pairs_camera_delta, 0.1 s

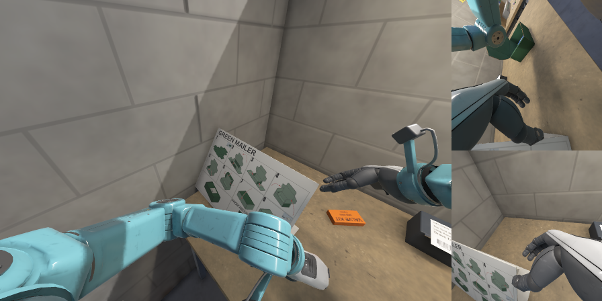R 255 86 373, -68 37 63, 66 -7 75, 44, tips 15 17 124, 21 76 125, 4 76 125. L 159 280 358, 2 57 82, -96 -21 17, 58, tips 15 -10 125, 21 -83 125, 4 -84 125. Base. Head 26 35. Camera 552, 0 -82 -57

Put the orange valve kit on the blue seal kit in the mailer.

R: position x=-17 y=+9 z=+15 rotation rx=-0.1 ry=-0.1 rz=+0.0 grip=-10 thumb thumb_x=+0 thumb_y=+5 thumb_z=+0 index index_x=+0 index_y=-5 index_z=+0 middle middle_x=+0 middle_y=-5 middle_z=+0 | L: position x=+0 y=+0 z=+0 grip=-1 thumb thumb_x=+0 thumb_y=+0 thumb_z=+0 index index_x=+0 index_y=+0 index_z=+0 middle middle_x=+0 middle_y=+0 middle_z=+0 | base forward=+0 left=+0 turn_left=+0.0
